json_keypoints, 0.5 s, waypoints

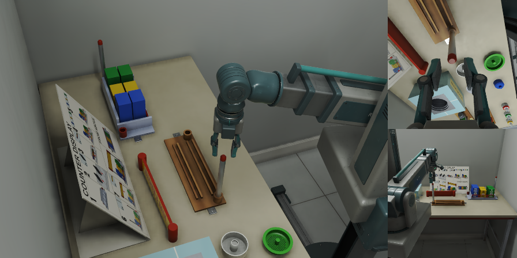R 61 531 1082, 0 0 -100, -21 -98 0, 36. Base. Camera -703 764 1963, 69 -13 -71, -15 -99 4
{"arm": {"points": [61.2, 531.1, 1201.9, 67.0, 558.1, 1081.8, 55.6, 503.7, 1081.9]}, "base": [0.0, 0.0, 0.000]}

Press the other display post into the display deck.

{"arm": {"points": [61.8, 531.1, 1099.1, 67.0, 558.3, 979.1, 55.6, 503.8, 979.2]}, "base": [-0.1, 0.0, 0.000]}
